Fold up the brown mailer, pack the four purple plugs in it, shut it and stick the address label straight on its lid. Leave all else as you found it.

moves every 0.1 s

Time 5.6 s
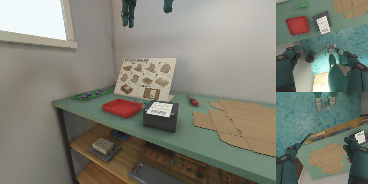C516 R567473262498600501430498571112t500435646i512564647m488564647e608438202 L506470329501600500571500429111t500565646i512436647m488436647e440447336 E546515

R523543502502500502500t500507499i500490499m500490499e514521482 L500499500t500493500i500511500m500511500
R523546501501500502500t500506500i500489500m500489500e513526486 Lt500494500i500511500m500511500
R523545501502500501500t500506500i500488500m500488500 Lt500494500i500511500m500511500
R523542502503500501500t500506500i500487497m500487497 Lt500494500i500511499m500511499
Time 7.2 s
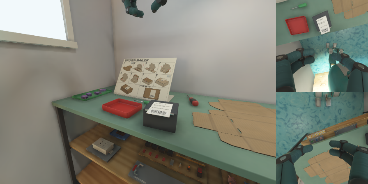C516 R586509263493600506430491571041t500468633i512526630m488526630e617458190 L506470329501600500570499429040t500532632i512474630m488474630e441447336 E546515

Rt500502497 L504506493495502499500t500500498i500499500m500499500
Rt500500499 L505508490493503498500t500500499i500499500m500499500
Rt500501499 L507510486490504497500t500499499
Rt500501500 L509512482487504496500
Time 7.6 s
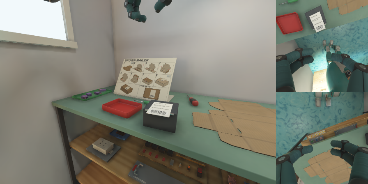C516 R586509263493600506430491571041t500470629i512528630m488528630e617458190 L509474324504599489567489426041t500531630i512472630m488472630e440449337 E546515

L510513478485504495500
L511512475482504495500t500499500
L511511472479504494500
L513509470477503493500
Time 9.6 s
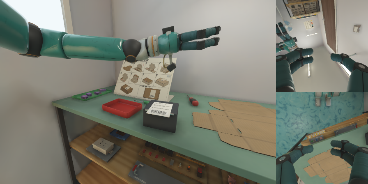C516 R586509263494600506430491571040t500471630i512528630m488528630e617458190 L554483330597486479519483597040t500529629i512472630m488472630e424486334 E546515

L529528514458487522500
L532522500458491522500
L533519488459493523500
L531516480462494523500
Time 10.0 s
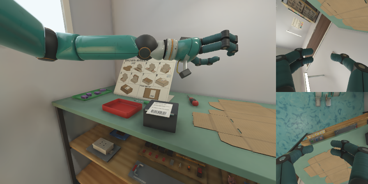C516 R586509263494600506430491571040t500471630i512528630m488528630e617458190 L568494332599511495499548588040t500529629i512472630m488472630e435489337 E546515

L524517475467494524500e536493508
L514517476474494526500
L505517478482495526500
L496517482488496526500
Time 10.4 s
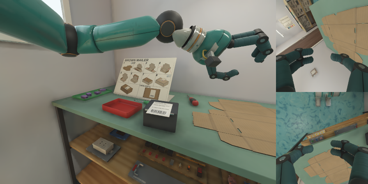C516 R586509263494600506430491571040t500471630i512528630m488528630e617457190 L575503322590544492469574560040t500529629i512472630m488472630e450485340 E546515

L488516487493497526500
L482514491498498525500
L478512494501500524500e512487501
L474510497502502523500e509489501
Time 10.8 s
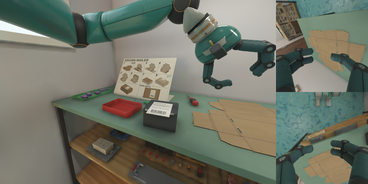C516 R586509263494600506430491571040t500471630i512528630m488528630e617458190 L567510317568573492441560554040t500529629i512472630m488472630e456478341 E546515

L471507499503503521500e507488501
L470504500503504520500e505489501
L471501500503505519500e505489500
L471499501503505518500e504490500
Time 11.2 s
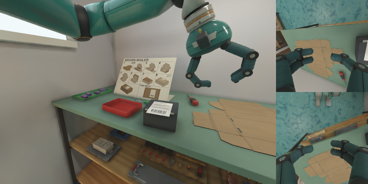C516 R586509263494600506430491571040t500471630i512528630m488528630e617457190 L554513317542590492429538560040t500529629i512472630m488472630e459473341 E546515

L473498501503505516500
L475497501502505514500
L477495501502505513500
L479495501502505511500
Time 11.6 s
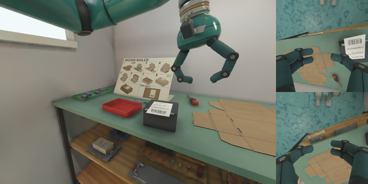C516 R586509263494600506430491571040t500471630i512528630m488528630e617457190 L542511317521598493428520566040t500529629i512472630m488472630e459469341 E546515

L482495501501504510500
L485496501501503508500
L489496501501503506500
L492497500500502505500
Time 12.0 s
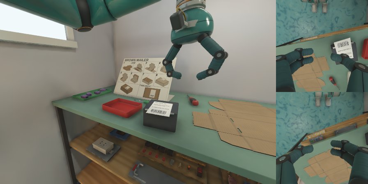C516 R586509263494600506430491571040t500471630i512528630m488528630e617457190 L535510317509599494430511570040t500529629i512472630m488472630e460466341 E546515

L495498500500501503500
hold
hold
hold
B501499501
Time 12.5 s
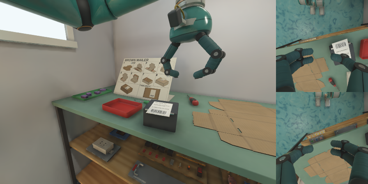C516 R586509263494600506430491571040t500471630i512528630m488528630e617457190 L533509317506600494430509571040t500529629i512472630m488472630e460466341 E546515

B503496503
B506491506
B509487509
B512483512
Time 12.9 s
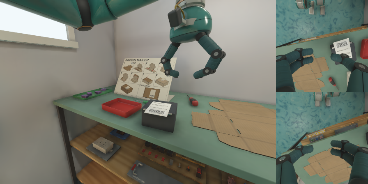C516 R586509263494600506430491571040t500471630i512528630m488528630e616457190 L534509317506600494430509571040t500529629i512472630m488472630e459466341 E546515

B515480515
B518477517
B520474519
B522471522
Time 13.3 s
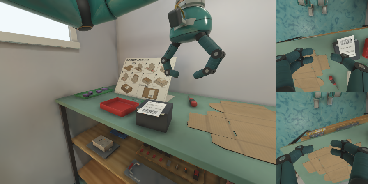C516 R586509263494600506430491571040t500471630i512528630m488528630e615457189 L534509317506600494430509571040t500529629i512472630m488472630e459466341 E546515

B523469524
B525467525
B526465525
B527464526
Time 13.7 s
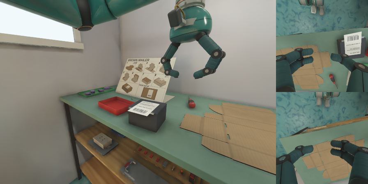C516 R586509263494600506430491571040t500471630i512528630m488528630e615457189 L534509317506600494430509571040t500529629i512472630m488472630e459466342 E546515

B528464527
B528463528
B528463528
B528463527
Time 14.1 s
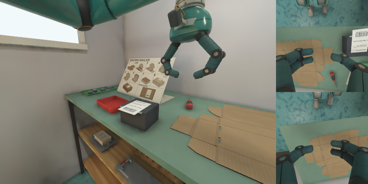C516 R586509263494600506430491571040t500471630i512528630m488528630e614457189 L534509317506600494430509571040t500529629i512472630m488472630e459466342 E546515

B527465526
B526466526
B525468525
B523470523
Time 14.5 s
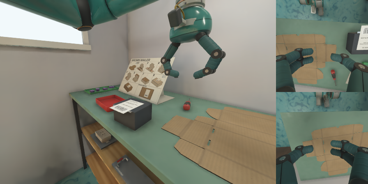C516 R586509263494600506430491571040t500471630i512528630m488528630e615457189 L534509317506600494430509571040t500529629i512472630m488472630e459466341 E546515

B521472520
B519474518
B516478516
B513482514
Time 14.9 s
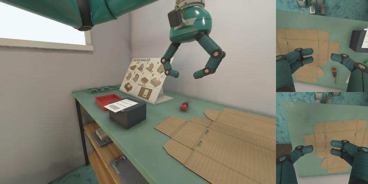C516 R586509263493600506430491571040t500471630i512528630m488528630e615457190 L534509317506600494430509571040t500529629i512472630m488472630e459466341 E546515

B511485511
B508489509
B505493506
hold
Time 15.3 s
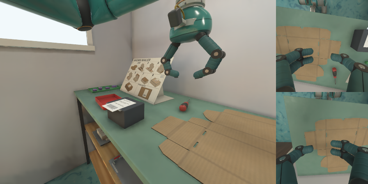C516 R586509263493600506430491571040t500471630i512528630m488528630e617457190 L534509317506600494430509571040t500529629i512472630m488472630e459466341 E546515

hold
hold
hold
hold
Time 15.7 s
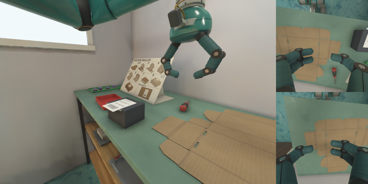C516 R586509263494600506430491571040t500471630i512528630m488528630e617457190 L534509317506600494430509571040t500529629i512472630m488472630e460466341 E546515

hold
E487503
E461509
E427517
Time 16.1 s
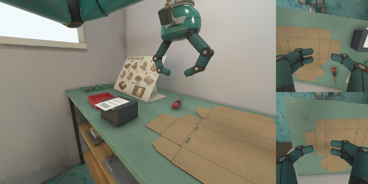C517 R582508271493600506424491564040t500471630i512528630m488528630e620457201 L525509319507600494424509564040t500529629i512472630m488472630e449465336 E541517

E396525
E375530
E368531
E376529
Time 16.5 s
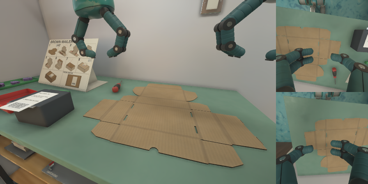C524 R548505304491600501402491517040t500471630i512528630m488528630e616454263 L474506317509600499402509517040t500529629i512472630m488472630e401462294 E510524

E399524
E434516
hold
hold
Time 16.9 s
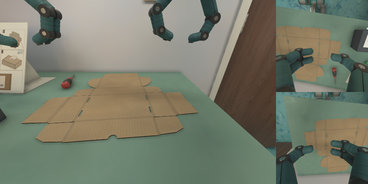C528 R524503314491600499401491488040t500471630i512528630m488528630e601452294 L449504306509600501401509488040t500529629i512472630m488472630e385461262 E494528

hold
hold
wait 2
R489517507500500499500 L496515515502500499500
R478534514500500498500 L492530529503500499500
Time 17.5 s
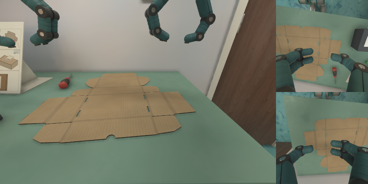C528 R521506315492600499401492487040t500471630i512528630m488528630e598453296 L448506308509600503401510488040t500529629i512472630m488472630e385462261 E493528

R473541516500500497500 L490537535503500499500
R473538516501500498500 L490534536504501498500
R475539515501501498500 L491534534504501498500
R475539516501501498500 L491535534504500498500
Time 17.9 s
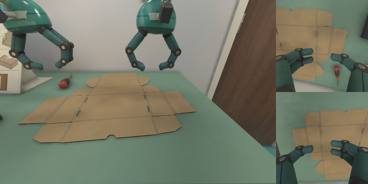C528 R510524322496600499401496488040t500471630i512528630m488528630e584463302 L444521323512599507401512489040t500529629i512472630m488472630e388470264 E493528

R475539516501500498500e466517507 L491535535505500498500
R475538515501500498500 L490535535505500499500
R478534514501500498500 L491534533504500499500
R482533511 L492535532504501499500
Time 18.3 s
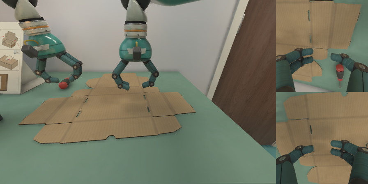C528 R499541329499600499401499488040t500471630i512528630m488528630e569472304 L439537339514598512402515490040t500529629i512472630m488472630e393479268 E493528

R486528509 L494533528504501499500
R489523507501500500500 L497530521503500499500
R494513503 L499518512
hold
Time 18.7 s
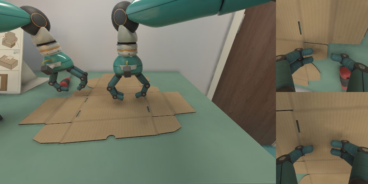C528 R494550331500600499401500488040t500471630i512528630m488528630e562478303 L438549348515598515402517491040t500529629i512472630m488472630e399485271 E493528

R500500500 L500500500
L500500499501500500500
hold
hold
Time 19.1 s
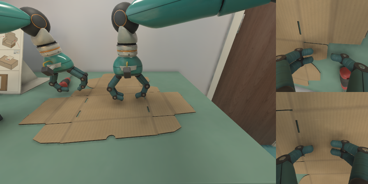C528 R494551331500600500401500488040t500471630i512528630m488528630e562478303 L437549348515597516402517491040t500529629i512472630m488472630e399485271 E493528

R500504499 L501505501
R499508499 L502510501
R499511499500501500500 L502511501
R499509499 L501508501e501500502
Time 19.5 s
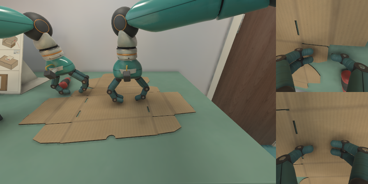C528 R494553331500600500401500489040t500471630i512528630m488528630e562479303 L438552348515597516402517491040t500529629i512472630m488472630e400487271 E493528

R499506498
L501502499
hold
Lt500500501
R500502500
R500504500 Lt500501502
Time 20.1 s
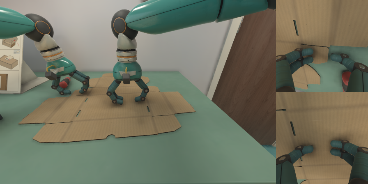C528 R493554331500600500401500489040t500471630i512528630m488528630e562480303 L438552349515597517402517491040t500529629i512472630m488472630e400486271 E493528

R500507500i500501501m500501501
R500510500 L500502500
R501512500
R501513500m500502502
R501514500
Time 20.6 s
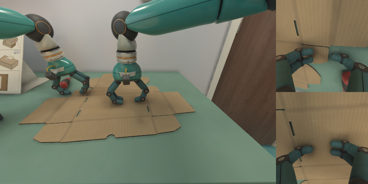C528 R493555331499600500401499489040t500470628i512527629m488527629e561481303 L438552349515597517402517491040t500529630i512472630m488472630e400486272 E493528

Ri500502503m500502503
Rt500502502
R501514500t500502503i500503504m500503504
hold
Rt500503503m500504504
Ri500504504m500504504
Rt500503503
R501515500i500504504m500504504 L503502501
Rt500503503i500504505m500505505 L506501501
R501515500 L507500502
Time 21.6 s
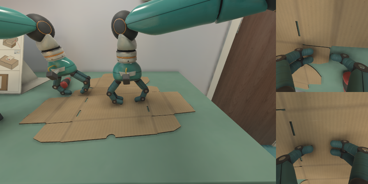C528 R493554332499600500401499489040t500471629i512527630m488527630e561481304 L439552349515597516402517491040t500529630i512472630m488472630e400486272 E493528

L506499502500501499500
R501515500i500505504 L504493502500501495500
Rm500505504 L504486503501501491500t500499499
L504483503501501490500t500497498
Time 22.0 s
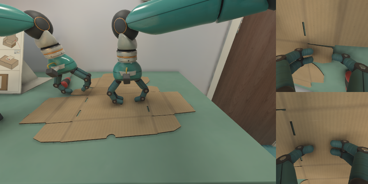C528 R493554331499600500401499489039t500471630i512527631m488527631e562480304 L441549349521596517403523492044t500533631i512472630m488472630e399486272 E493528

Rm500506504 L505483502501502489500t500496498
R500515499 L507484503501502489500t500495498
L509486503501502489500t500494498
L512487503501501489500t500493498
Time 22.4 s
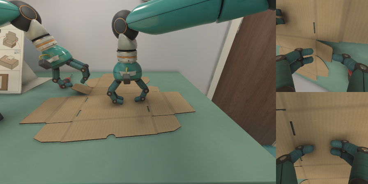C528 R493554332499600501401499489039t500471630i512528631m488527631e562480304 L443541349535592518407537495043t500532629i512472630m488472630e396486269 E493528

Ri500506504 L514489503501501489500
Rt500501502 L519493503500502491500
L523498504500501494500t500497502
Rt500501501m500507503 L527504504
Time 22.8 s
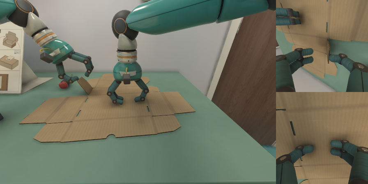C528 R493554332499600501401499489039t500472630i512528631m488527631e562481304 L449536350546587518412547497036t500525625i512472630m488472630e397487270 E493528

Ri500506503 L528510504t500503505
L528514504499500501500t500506505
Rt500500502 L526510505500500503500t500505503
L523513504500499505500t500504502e517499511
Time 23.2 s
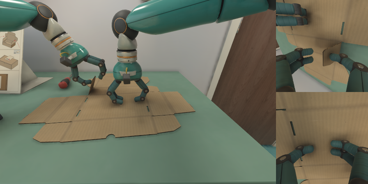C528 R493554331499600500401499489039t500472629i512528630m488528630e562480303 L462540351545588518411546497038t500527630i512472630m488472630e403489274 E493528

Ri500506504 L520517503499499507500
L517518503499499507500t500502501
Rt500499502 L514517503499499507500t500501500
R500515499 L507510503
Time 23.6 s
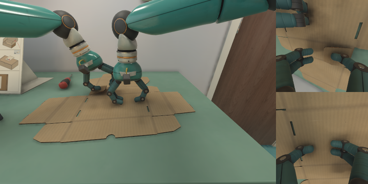C528 R493554331499600500401499489039t500472629i512528630m488528630e562481303 L470547352535592517407536495041t500530631i512472630m488472630e411489278 E493528

Rm500507504 L502505502t500500499
hold
L496500500500500500500
Rt500498502 L482491495499500501500t500500499
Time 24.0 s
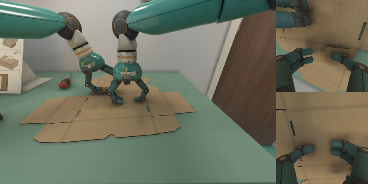C528 R493555331499600500401499489039t500472629i512528630m488528630e562481303 L470548352534592518407535495041t500530630i512472630m488472630e412489278 E493528

L467482489498500501500t500500499
L464480483497500501500
L469484476495500503500t500499500
L477491468494499504500
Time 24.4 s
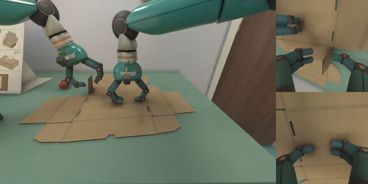C528 R493555331499600500401499489039t500471629i512528630m488527630e562481303 L457540345532594515406533493041t500530629i512472630m488472630e399485272 E493528

Ri500507504m500508504 L482497462493499505500e475489483
Rt500498502 L485503457493500505500e476491482
L486506456495500505500e477494479
L486510454496500504500e477497476
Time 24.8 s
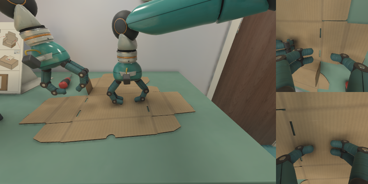C528 R493555331499600500401499489039t500471629i512528630m488528630e562481303 L449540324524597506404524490040t500529629i512472630m488472630e388481263 E493528

L486510455497500503500e477496475
L488513457497500503500
Rm500509504 L489513461497500503500
Ri500508504 L493515471498500502500
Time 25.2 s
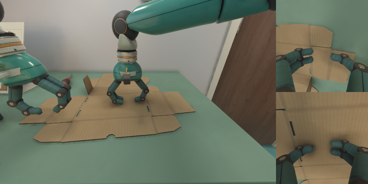C528 R493554331499600500401499489039t500471629i512528630m488527630e562481303 L445544307519598504403519489040t500529629i512472630m488472630e379480253 E493528

Ri500508505 L497517481
L499518491499500501500
Rt500497503 L501516498
L502510501
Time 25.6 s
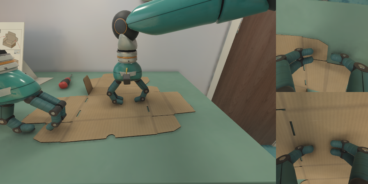C528 R493555331498600500401499489039t500471629i512528630m488528630e562481303 L444552299517598502402517488040t500529629i512472630m488472630e378482250 E493528

Rm500510505
hold
Ri500509505
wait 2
L499502502
L499502503
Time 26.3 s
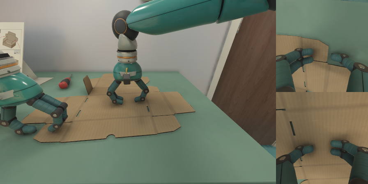C528 R493554331499600500401499489039t500471629i512528630m488528630e562481303 L444553299517599502402517489040t500529629i512472630m488472630e378483250 E493528

hold
Rt500496503
Rm500511505
hold
Ri500510505
L500502501
L500503501
hold
L500503501
hold
Rm500512505
hold
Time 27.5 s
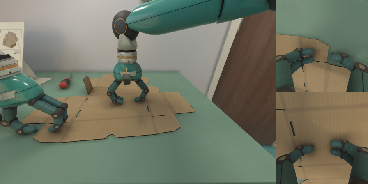C528 R493555331499600500401499489040t500471629i512528630m488528630e562481303 L444553299517599502402517489040t500529629i512472630m488472630e378483250 E493528

Rt500495503 Lt500501501
hold
Ri500511505
L501502502
L504502502
L506501502499501499500
L507501501t500500501
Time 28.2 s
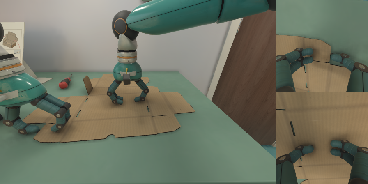C528 R493554331498600500401499489040t500471629i512528630m488528630e562481303 L446553300517598502402517489040t500530629i512472630m488472630e379484251 E493528

Rm500512505 L505497502500500497500t500500501
L503490502501500493500
L503485502501500490500
L504484502501500489500t500497499
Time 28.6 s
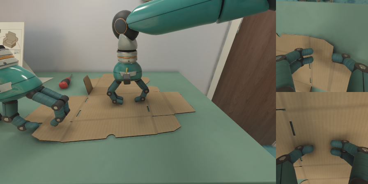C528 R493554331499600500401499489040t500471629i512528630m488528630e562481303 L447548300527596503404527489043t500533631i512472630m488472630e378482249 E493528

Rm500513505 L505485502501500489500t500496499
Rt500495503 L507485503501500489500t500495498
Ri500512505 L510486503500500489500t500494498
L512487503501500489500t500493498
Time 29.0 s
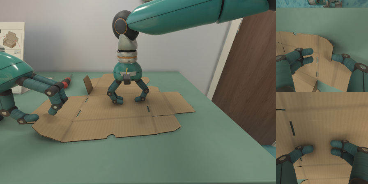C528 R493555332499600501401499489040t500471629i512528630m488529630e562481303 L450541300541591504409541490042t500531629i512472630m488472630e375480245 E493528

L516491504501500490500
R500516499i500512506 L521495504500500492500
L525500504500501495500t500498502
L528506505t500501505
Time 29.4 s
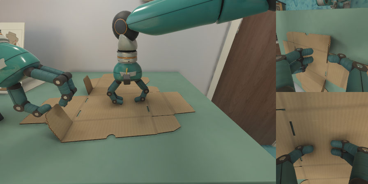C528 R493555332498600501401498489040t500471629i512528630m488529630e562481303 L458537301548587506413549491033t500522625i512472630m488472630e375481246 E493528

Rm500511506 L529512505499500500500t500505507
Ri500512506 L527511505500500502500t500505504
R501515499 L524512504500500504500t500504502
Rt500494503 L522515504499500506500e519507522
